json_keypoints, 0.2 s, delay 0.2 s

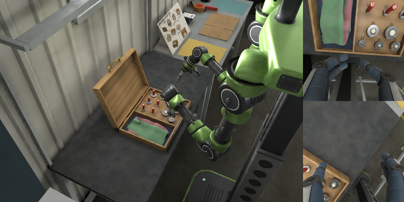R 458 -385 152, 3 -26 -97, -73 -66 16, 126, tips 0 -75 146, 12 74 146, -12 74 146. L 413 -38 172, 0 -3 -100, 0 -100 3, 26, tips 0 22 146, 12 -21 146, -12 -21 147. Base. Camera 65 947 1357, 31 -62 -73, -89 -45 0
{"right": {"points": [454.7, -354.3, 267.5, 511.6, -336.8, 140.3, 404.8, -433.8, 163.0], "thumb": [0.0, -75.4, 145.5], "index": [11.5, 73.9, 146.4], "middle": [-11.5, 74.1, 146.4]}, "left": {"points": [412.7, -33.9, 292.0, 412.7, -60.7, 172.8, 412.9, -14.9, 171.3], "thumb": [0.0, 22.0, 145.6], "index": [11.5, -21.0, 146.5], "middle": [-11.5, -20.9, 147.1]}, "base": [0.0, 0.0, 0.000]}

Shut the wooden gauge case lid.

{"right": {"points": [456.4, -444.4, 277.7, 514.0, -438.4, 149.7, 394.4, -518.3, 175.6], "thumb": [0.0, -75.3, 145.6], "index": [11.5, 73.8, 146.5], "middle": [-11.5, 74.0, 146.5]}, "left": {"points": [412.4, -34.1, 292.2, 412.5, -61.0, 173.0, 412.7, -14.9, 171.5], "thumb": [0.0, 21.3, 145.4], "index": [11.5, -21.1, 146.4], "middle": [-11.5, -21.1, 147.1]}, "base": [-0.1, 0.0, 0.000]}
